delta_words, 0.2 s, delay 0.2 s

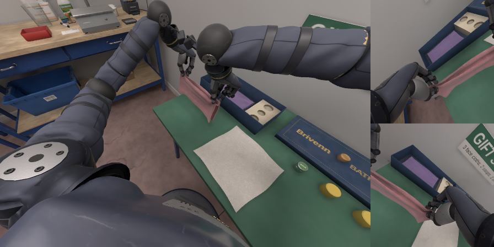R 117 319 341, -9 99 -6, 80 11 59, 1, tips 15 34 124, 25 49 125, 5 50 125, -10 43 56, -22 42 51. L -1 321 511, -10 99 -7, -84 -12 -53, 3, tips 17 -37 124, 25 -54 125, 5 -55 124, -10 -43 56, -22 -42 50. Base. Camera 496, 0 81 58, 100 0 0

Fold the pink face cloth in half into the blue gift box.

R right 68 up 22 away 33 tipaway 1 tipright 2 close 1t504533485i494484492m500485491r500500500l501499501 L right 66 up 23 away 36 tipaway 1 tipright 1 close 3t502471486i495517493m500512494r499500501l501501501 B500500500
